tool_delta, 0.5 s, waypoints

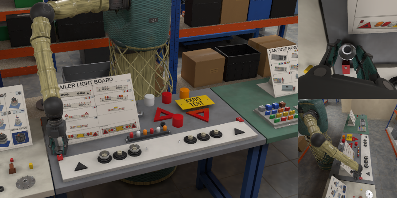R -417 1030 1357, 0 100 0, 100 0 3, 44. Base. Camera 1058, 0 49 87, 100 -1 0

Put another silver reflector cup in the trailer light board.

R512571440500500541491 B500500500
